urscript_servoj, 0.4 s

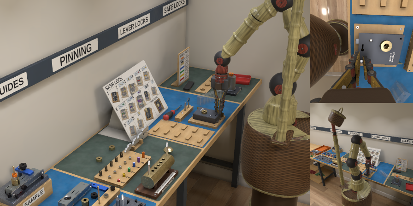R joints -3 -19 39 126 1 34 -93, 340 21 68, 0 1 -100, 100 9 0, 7. Torso joints 176. Base. Camera -401 2091 1137, 43 -79 -43, -88 -48 0
servoj([-0.0557, -0.3281, 0.6739, 2.2034, 0.0190, 0.5905, -1.6207])
rq_move(241)
set_torso([0.176])
set_base([0.000, 0.000, 0.0000])

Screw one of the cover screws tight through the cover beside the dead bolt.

servoj([-0.0466, -0.3150, 0.6663, 2.1969, 0.0143, 0.5891, -0.6368])
rq_move(255)
set_base([0.000, 0.000, 0.0001])
